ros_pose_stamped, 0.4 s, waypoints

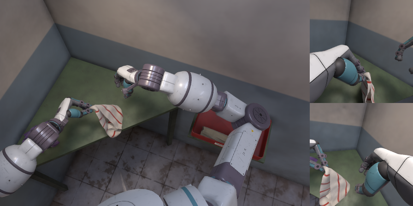R 675 -166 264, -2 27 -96, 100 10 1, 41, tips 22 27 153, 30 89 154, 6 89 154. L 676 5 203, 1 -73 -68, -100 -2 1, 0, tips 20 -50 154, 30 -62 155, 6 -58 153. Base. Camera 111 -87 1286, 40 -16 -90, -38 -92 0
right_pose: {position: {x: 0.6750, y: -0.1663, z: 0.2644}, orientation: {x: -0.664, y: -0.735, z: -0.097, w: 0.099}}
right_gripper: {position: 0.0409}
right_thumb: {thumb_x: 0.0216, thumb_y: 0.0274, thumb_z: 0.1534}
right_index: {index_x: 0.0299, index_y: 0.0886, index_z: 0.1544}
right_middle: {middle_x: 0.0057, middle_y: 0.0887, middle_z: 0.1544}
left_pose: {position: {x: 0.6757, y: 0.0053, z: 0.2025}, orientation: {x: 0.655, y: -0.643, z: 0.281, w: 0.281}}
left_gripper: {position: 0.0000}
left_thumb: {thumb_x: 0.0204, thumb_y: -0.0496, thumb_z: 0.1536}
left_index: {index_x: 0.0303, index_y: -0.0618, index_z: 0.1547}
left_middle: {middle_x: 0.0064, middle_y: -0.0577, middle_z: 0.1532}
base: {forward: 0.0000, left: 0.0000, turn_left: 0.000}

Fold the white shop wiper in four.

right_pose: {position: {x: 0.6711, y: -0.1913, z: 0.2596}, orientation: {x: -0.665, y: -0.716, z: -0.149, w: 0.152}}
right_thumb: {thumb_x: 0.0218, thumb_y: 0.0275, thumb_z: 0.1534}
right_index: {index_x: 0.0297, index_y: 0.0885, index_z: 0.1546}
right_middle: {middle_x: 0.0058, middle_y: 0.0891, middle_z: 0.1544}
left_pose: {position: {x: 0.6729, y: 0.0235, z: 0.2489}, orientation: {x: 0.660, y: -0.652, z: 0.263, w: 0.264}}
left_thumb: {thumb_x: 0.0246, thumb_y: -0.0778, thumb_z: 0.1421}
left_index: {index_x: 0.0280, index_y: -0.0423, index_z: 0.1461}
left_middle: {middle_x: 0.0069, middle_y: -0.0515, middle_z: 0.1496}
base: {forward: -0.0001, left: 0.0001, turn_left: 0.000}
